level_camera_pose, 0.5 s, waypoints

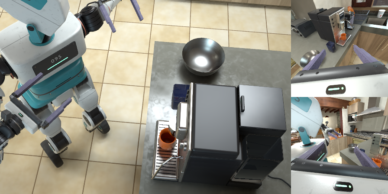R -317 1096 654, 61 7 79, 76 22 -61, 128. L -66 1149 1007, 44 50 -75, -86 -1 -51, 119. Camera 2421, 1 87 49, 100 -1 0
R421774414561507579576522439128 L483787502544550425414499449119

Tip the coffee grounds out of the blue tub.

R421774413 L528799489520553418403500477119
